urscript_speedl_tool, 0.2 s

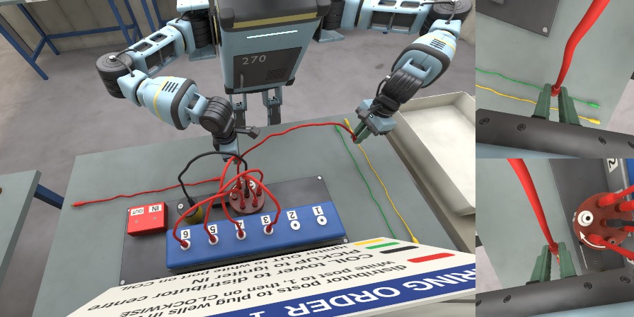R -28 615 393, 21 98 0, 8 -2 -100, 14. L 380 617 466, -18 98 -6, -26 1 97, 14. Base. Camera 765, -4 84 54, 100 4 0

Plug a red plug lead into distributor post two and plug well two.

speedl(in_tool([-0.047, 0.061, -0.054, -0.10, 0.60, 0.23]), a=5) # right
rq_move(255) # right
speedl(in_tool([0.197, -0.067, 0.000, 0.11, 0.63, -0.23]), a=5) # left
rq_move(255) # left
set_base([0.000, 0.000, 0.00])
